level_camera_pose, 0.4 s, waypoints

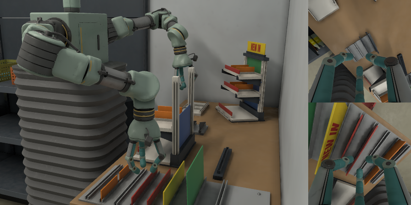R -28 420 853, 0 100 0, -94 0 35, 34, tips 0 -26 146, 22 13 147, -22 12 147. L 148 301 1451, 17 98 -7, 92 -18 -35, 36, tips 0 26 146, 23 -13 146, -22 -13 147. Base. Camera 1260, 0 25 97, 100 0 0
R493605463500600500406500535034t500500500i500500500m500500500 L537575613517598493592482465036t500500500i500500500m500500500 B500500500

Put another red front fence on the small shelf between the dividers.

R493613463500600500406500535019t500507500i492496500m507496500 L537575613516598494592482464036
